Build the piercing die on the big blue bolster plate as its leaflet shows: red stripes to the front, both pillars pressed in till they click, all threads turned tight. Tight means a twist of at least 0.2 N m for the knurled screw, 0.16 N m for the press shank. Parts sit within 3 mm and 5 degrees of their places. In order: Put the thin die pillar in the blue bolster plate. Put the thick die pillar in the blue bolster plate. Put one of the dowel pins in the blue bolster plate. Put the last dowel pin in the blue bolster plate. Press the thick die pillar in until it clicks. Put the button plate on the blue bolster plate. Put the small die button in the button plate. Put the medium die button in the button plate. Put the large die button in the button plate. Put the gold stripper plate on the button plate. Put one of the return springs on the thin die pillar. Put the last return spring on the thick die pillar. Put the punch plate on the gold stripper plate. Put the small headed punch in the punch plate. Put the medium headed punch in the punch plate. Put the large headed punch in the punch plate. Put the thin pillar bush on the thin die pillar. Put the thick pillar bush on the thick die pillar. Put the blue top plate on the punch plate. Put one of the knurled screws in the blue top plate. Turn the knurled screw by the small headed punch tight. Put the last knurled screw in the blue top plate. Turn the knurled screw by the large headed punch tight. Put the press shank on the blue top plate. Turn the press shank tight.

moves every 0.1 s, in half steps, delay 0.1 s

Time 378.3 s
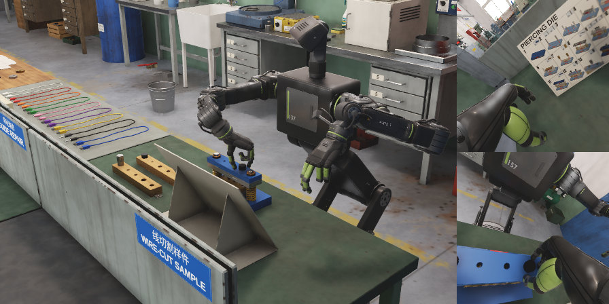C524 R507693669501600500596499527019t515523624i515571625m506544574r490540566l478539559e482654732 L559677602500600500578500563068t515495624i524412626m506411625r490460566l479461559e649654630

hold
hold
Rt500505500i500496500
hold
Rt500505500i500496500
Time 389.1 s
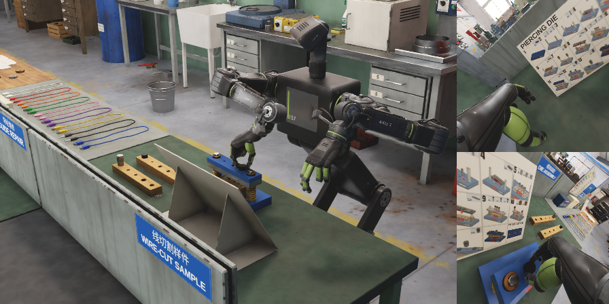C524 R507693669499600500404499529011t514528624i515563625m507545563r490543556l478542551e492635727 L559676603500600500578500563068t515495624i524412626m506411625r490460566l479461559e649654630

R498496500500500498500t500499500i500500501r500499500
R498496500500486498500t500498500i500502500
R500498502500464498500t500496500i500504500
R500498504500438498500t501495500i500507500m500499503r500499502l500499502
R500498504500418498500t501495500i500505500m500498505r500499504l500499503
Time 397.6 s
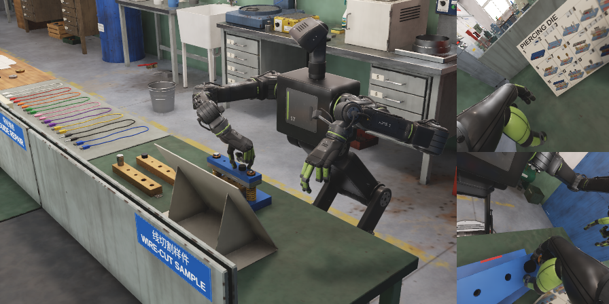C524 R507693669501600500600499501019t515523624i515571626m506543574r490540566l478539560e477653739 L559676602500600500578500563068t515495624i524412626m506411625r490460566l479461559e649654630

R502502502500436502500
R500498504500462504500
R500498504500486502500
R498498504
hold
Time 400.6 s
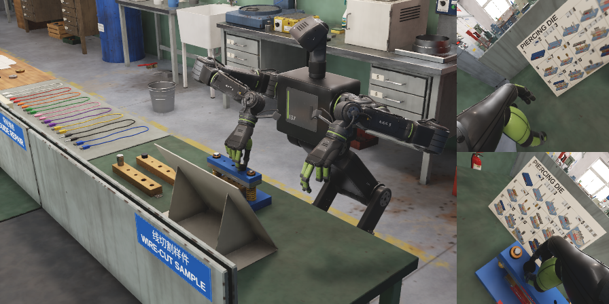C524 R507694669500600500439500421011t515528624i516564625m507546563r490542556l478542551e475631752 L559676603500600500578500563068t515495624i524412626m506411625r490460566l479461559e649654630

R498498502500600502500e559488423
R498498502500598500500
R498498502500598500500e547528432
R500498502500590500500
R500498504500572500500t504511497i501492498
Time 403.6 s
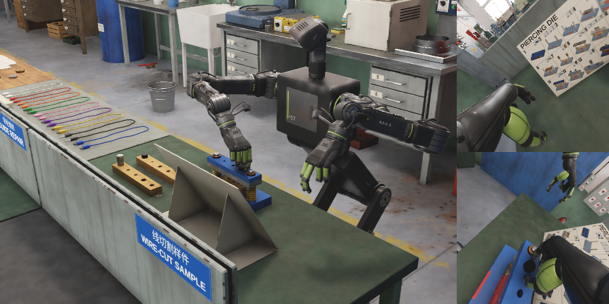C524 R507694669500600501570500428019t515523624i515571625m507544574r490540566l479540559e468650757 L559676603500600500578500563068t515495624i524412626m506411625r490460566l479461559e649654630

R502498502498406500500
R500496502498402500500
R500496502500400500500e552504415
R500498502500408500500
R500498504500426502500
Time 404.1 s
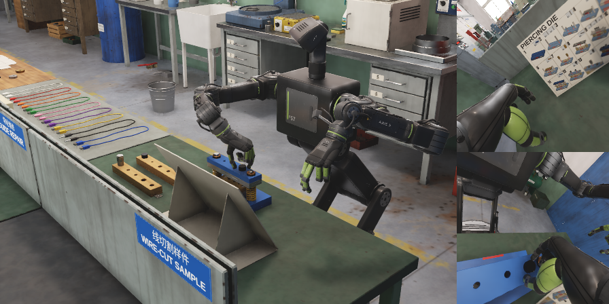C524 R507693669501600500600499510019t515523624i515571625m507544574r490540566l479539560e479654736 L559676602500600500578500563068t515495624i524412626m506411625r490460566l479461559e649654630

R500500504500448502500
R500498504500474502500
hold
hold
hold
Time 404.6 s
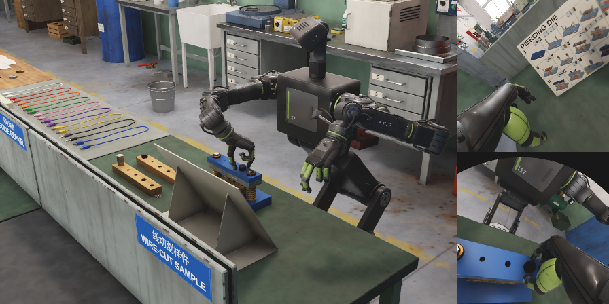C524 R507694669501600500594499533019t515523624i515571625m507544574r490540566l479539560e483654731 L559676603500600500578500563068t515495624i524412626m506411625r490460566l479461559e649654630

Rt500504500i499496500
R502500502500502502500
Ri500496500
Rt500503500i500496500
Rt500503500i500495500
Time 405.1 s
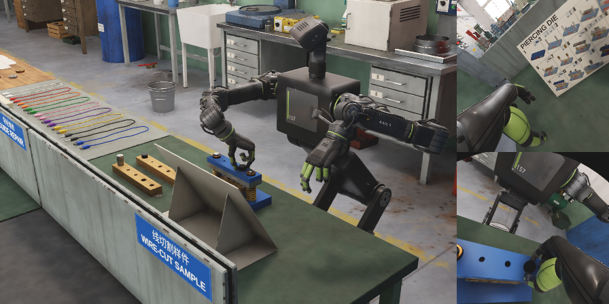C524 R507694669500600500595500532014t515527624i515567625m507544574r490540566l479539560e483654731 L559676603500600500578500563068t515495624i524412626m506411625r490460566l479461559e649654630

R500500504500506500500i500501500
R500500504500524502500t500500501i500501500
R500500504500546502500t501503500i501494499m500500499e468498537
R500498504500570500500t501507498i501489497m500499497r500500498l500501498
R500498504498590500500t501510497i502486497r500500497l501500497
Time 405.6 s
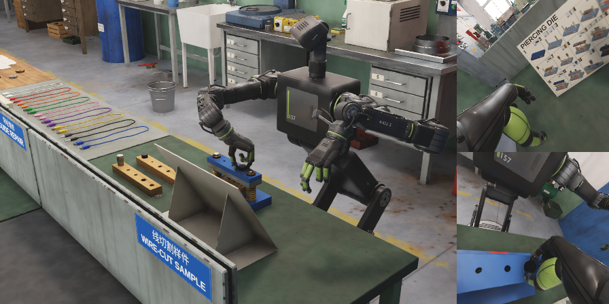C524 R507694669499600501600501508011t515529625i515566626m507544574r490540566l479539560e480654735 L559676602500600500578500563068t515495624i524412626m506411625r490460566l479461559e649654630

R500500502498598500500i502488497m500500497l501501497e452492580
R500498502498598500500m500500497r500500497l501501497
R498498502498598500500m500500497r500500497
R498498502498594500500m500500497l500500498e483444557
R498498502498588500500m500500497r500500497l500500498
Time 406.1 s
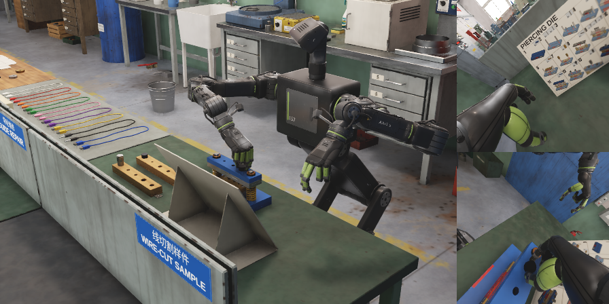C524 R507694669499600501561502421010t514529624i516565625m507544568r490540561l479540555e468647758 L559676603500600500578500563068t515495624i524412626m506411625r490460566l479461559e649655630

R498498502498580502500
R498498504498570502500t502510497m500500497r500501497l500501498
R498498504498550500500e512456503
R498498502498532500500
R498498502498526500500m500501498r500501499l500501499
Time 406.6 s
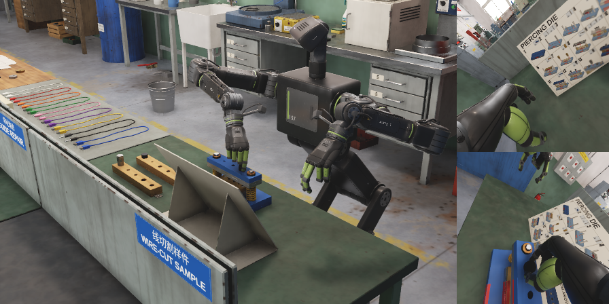C524 R507694669500600501513501401010t516529624i516565625m507544565r490541557l478541552e469635761 L559676603500600500578500563068t515495624i524412626m506411625r490460566l479461559e649654630

R500498504500526500500e501502494
R500498504500526502500e499512490
R500498502500524502500r499501499l500500499e499514488
R500498502500524500500
R498498504500542500500
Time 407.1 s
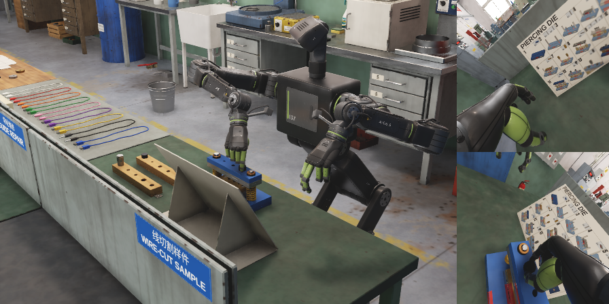C524 R507694669500600500487500401011t516529624i516564625m507545563r490542556l478542551e470635759 L559676603500600500578500563068t515495624i524412626m506411625r490460566l479461559e649654630

R500498504500572500500
R500498502500592502500
R498498502500598502500e549472428
R498498502498598502500
R498496504498598502500
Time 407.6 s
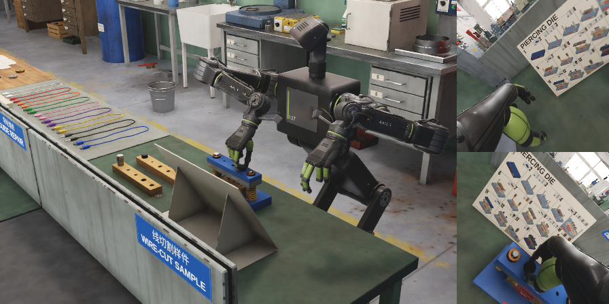C524 R507694669499600500419500441011t516528624i516563625m507545563r490543556l478542551e480629743 L559676603500600500578500563068t515495624i524412626m506411625r490460566l479461559e649655630

R500496504500584500500e550494438
R500498502500558500500
R500496502500538500500
R500496504500532500500e512524475
R500498504500532500500
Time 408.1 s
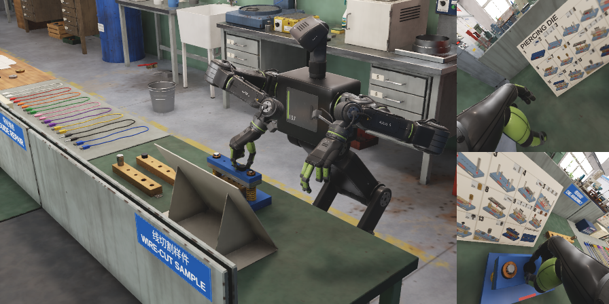C524 R507694669499600500401499489011t515527624i516563625m507545563r490543556l478542551e488629734 L559676603500600500578500563068t515495624i524412626m506411625r490460566l479461559e649654630

R500498502500532500500
R500496502500538500500
R500496504500546500500
R500496504500538500500
R500496502500518502500
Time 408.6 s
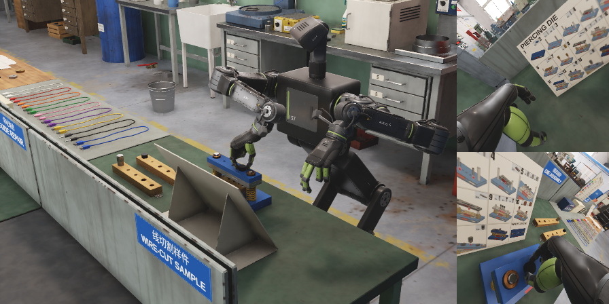C524 R507694669500600501404499527011t514528624i516563625m507545563r490543556l478542551e492634727 L559676602500600500578500563068t515495624i524412626m506411625r490460566l479461559e649654630

hold
Rt504512497i501492497
hold
Rt502506499i500496499
R498496502498500498500t499500500i500500501
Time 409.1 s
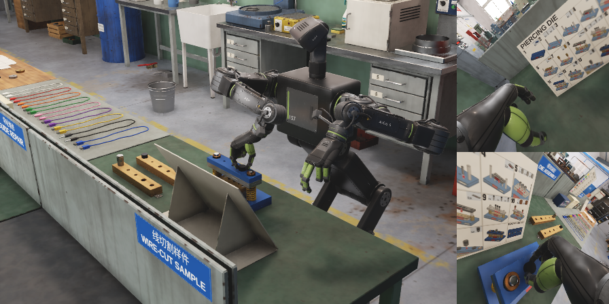C524 R507694669499600501404499529012t515527624i516564625m507545563r490543556l478542551e493634726 L559676603500600500578500563068t515495624i524412626m506411625r490460566l479461559e649654630

R498496502498486498500t499498500i500502500
R500498504500464500500t500496500i500504500
R500498504500436500500t500496500i500504500
R500498504498412498500
R502498504498400498500t501499500i500503500m500499503r500499502l500499502e446490565
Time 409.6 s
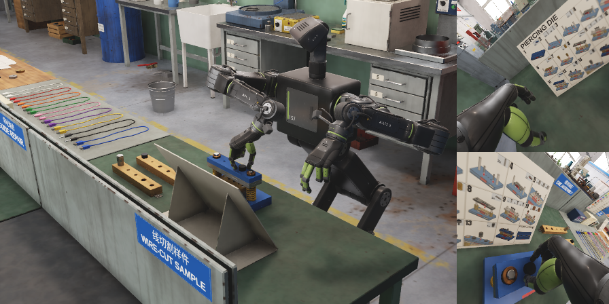C524 R507694669500600500401500484019t514522624i516568626m507545563r490543556l478542551e486633734 L559676602500600500578500563068t515495624i524412626m506411625r490460566l479461559e649654630

R502498504500396500500m500499507r500499504l500499503
R502498502500396500500m500498507r501497505l501498506
R502498502500394498500i500501500m499500506r500499506l501499504e446520579
R502498502500398498500m499500505l500500503
R502498504498404500500i499501500r500501503l500500502e466526561
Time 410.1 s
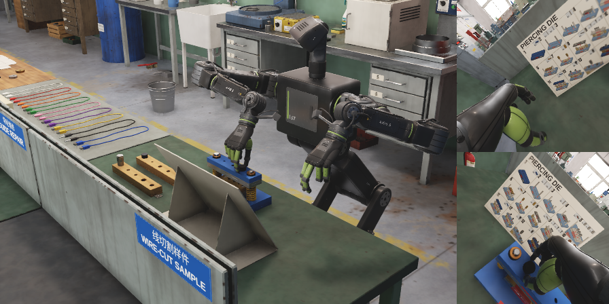C524 R507694669500600501451501413019t515522624i516571625m506543571r490540563l478540556e474634751 L559676603500600500578500563068t515495624i524412626m506411625r490460566l479461559e649654630

R502498504498410498500r500500502e475520548
R500498502498414498500m500501501r500500502l501500501
R500498500498420498500l501500501
R500500502500422498500r500500501
R500498502500420500500e496574482
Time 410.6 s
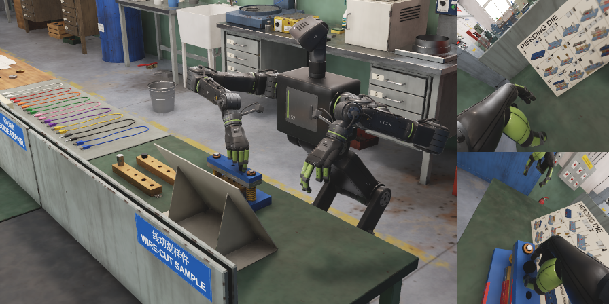C524 R507694669500600500536500407020t515522624i515572625m506544574r490540566l479540559e467644761 L559676603500600500578500563068t515495624i524412626m506411625r490460566l479461559e649654630

R502498502500418500500l500499501e504596462
R500500504500410500500
R500498504500400500500
R502498502498412500500
R502498502498434500500e527492446
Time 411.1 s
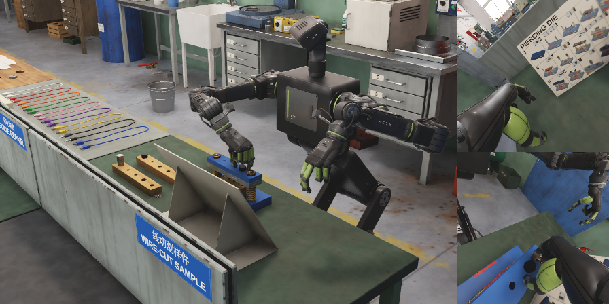C524 R507694669501600500593499464020t515522624i515572625m506544574r490540566l479539560e472660747 L559676602500600500578500563068t515495624i524412626m506411625r490460566l479461559e649654630

R500498504500462502500
R500496504500486502500
hold
hold
hold
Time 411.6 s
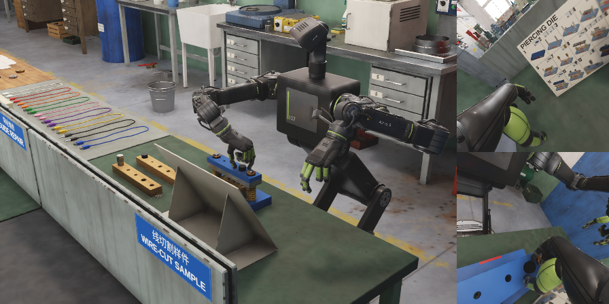C524 R507694669501600499598499481020t515522624i515572625m506544574r490540566l479539560e474658744 L559676603500600500578500563068t515495624i524412626m506411625r490460566l479461559e649655630

hold
hold
hold
R500498502
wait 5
Rt500504500i500495500
hold
Rt500504500i500494500
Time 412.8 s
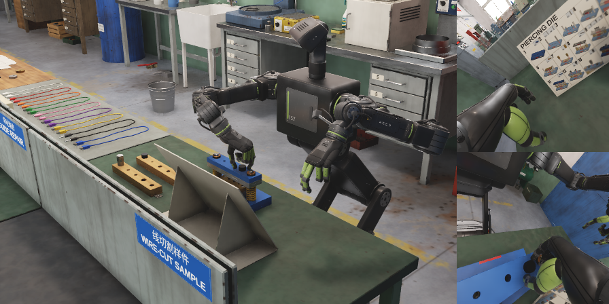C524 R507694669500600500598499480016t515525624i515569626m506544574r490540566l479539560e474658744 L559676603500600500578500563068t515495624i524412626m506411625r490460566l479461559e649655630

Rt500504500i500494500
Ri500494500
Rt500503500i500500499
Rt500505499i501491498
Rt502520494i504477492m500500497r500500498l500501498
Rt504532486i507465484r500500497l501500497
Rt505536483i508462480m500500497r500500497l501501497
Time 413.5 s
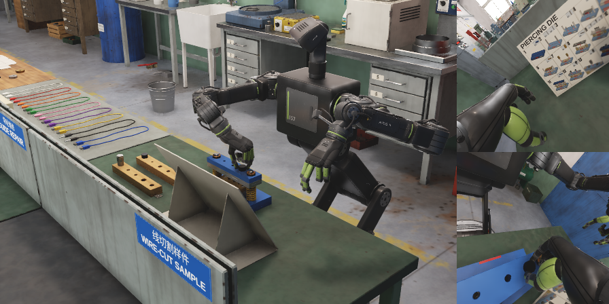C524 R507694669501600500598499480009t515529624i515564626m506544573r490540565l478539558e474658743 L559676603500600500578500563068t515495624i524412626m506411625r490460566l479461559e649655630

R500498504t504536483m500500497r500500497l501501497
Ri508462481m500500497r500500497
Ri508462480m500500497r500500497l500500498
Rm500500497r500500497l500500498
hold
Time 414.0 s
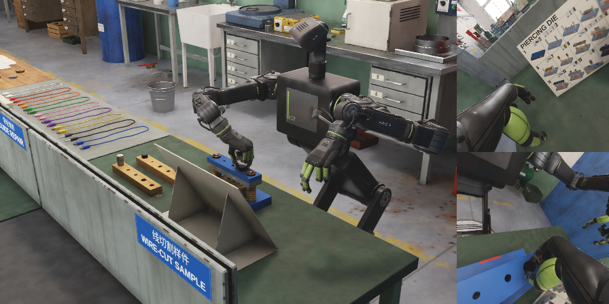C524 R507694669501600499598499480008t515531624i515564625m506544568r490540560l479540554e474658744 L559676603500600500578500563068t515495624i524412626m506411625r490460566l479461559e649655630

Rm500500497r500501497l500501498
hold
Rm500500497l500501498
hold
Rm500501498r500501499
hold
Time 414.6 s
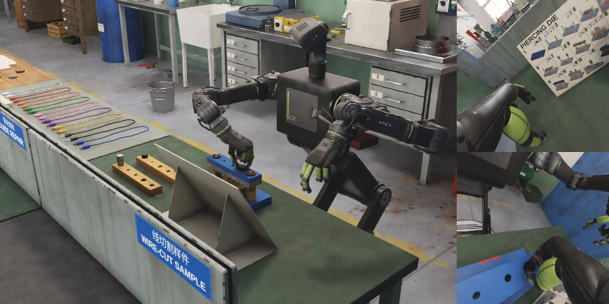C524 R507694669501600499598499480009t515531624i515564625m506545563r490542557l478541551e474658744 L559676603500600500578500563068t515495624i524412626m506411625r490460566l479461559e649655630

hold
R499498506500520500500r499501499
R501498506500542500500
R499498506500564500500
R500498504500580502500
R500498504500586502500e477468556
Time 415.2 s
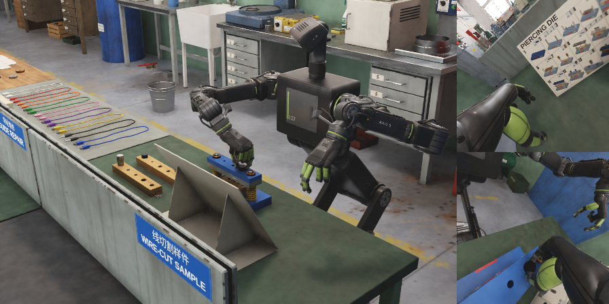C524 R507694669500600500588500453009t513531624i515564625m506545563r490542556l478542551e470658750 L559676603500600500578500563068t515495624i524412626m506411625r490460566l479461559e649655630

R500498504500586500500
R500500504500586500500
R500500504498584500500
R498498504498570500500
R498498504500554500500t508535484i508462481r500501500
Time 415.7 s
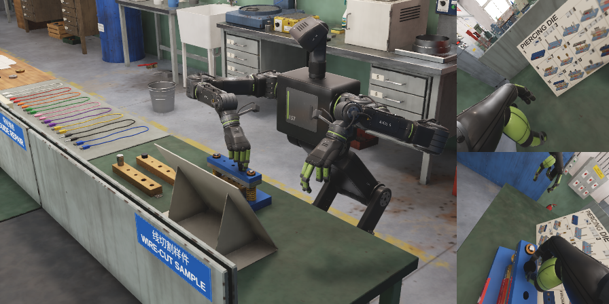C524 R507694669500600500522500402009t513531624i515564625m506545563r490542556l478542551e467647761 L559676603500600500578500563068t515495624i524412626m506411625r490460566l479461559e649654630

R498498502500532502500
R500498502500512502500
R500498504
hold
R500498504500500500500
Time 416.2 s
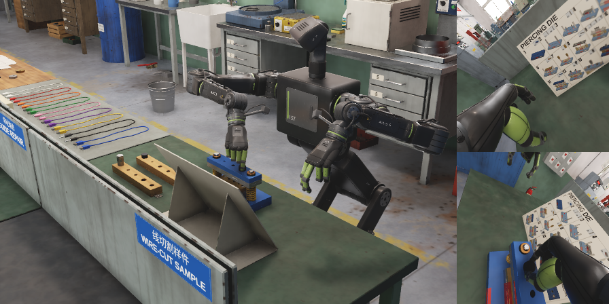C524 R507694669500600500503500400009t515530624i515564625m506545563r490543556l478542551e467645761 L559676603500600500578500563068t515495624i524412626m506411625r490460566l479461559e649654630

R500498504500512500500
R500500504500524500500
R500500502500530500500e507484487
R500500502500532500500
R500500502500532500500
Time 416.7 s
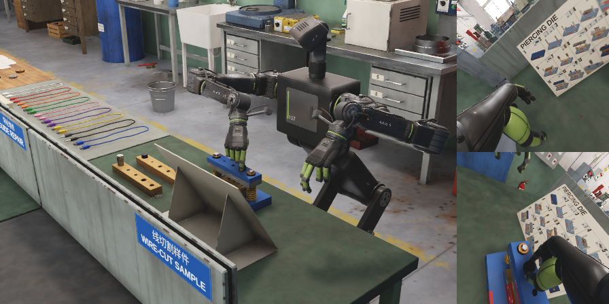C524 R507694669500600500488500401009t515530624i515564625m506545563r490543556l478542551e468643759 L559676603500600500578500563068t515495624i524412626m506411625r490460566l479461559e649654630

R500500502500532500500
R500500502500530500500
R500500502500530500500
R498500502500532500500
R498500502500532500500
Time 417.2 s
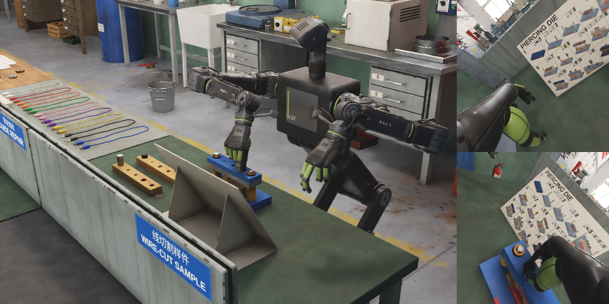C524 R507694669500600500459500409009t515530624i515564625m506545563r490543556l478542551e470641754 L559676603500600500578500563068t515495624i524412626m506411625r490460566l479461559e649654630

R500500502500532502500
R498500502500532502500e517486473
R498500502500532500500
R498500502500532500500
R498500504502530500500
